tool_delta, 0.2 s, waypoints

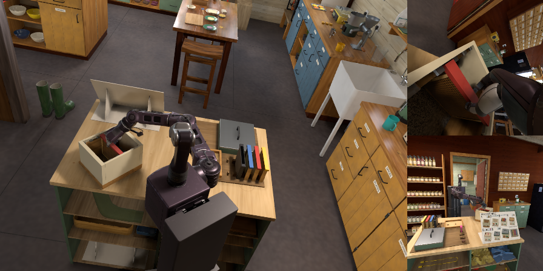R -268 1158 1168, -27 93 25, -68 0 -73, 13, tips 13 21 104, 13 56 105, 6 38 53, -9 36 47, -18 35 43. Base. Camera 1327, 11 65 75, 99 -17 0

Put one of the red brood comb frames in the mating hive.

R499500498500500500501t500501500i500501500m500500501r500500500l500500500 B500500500
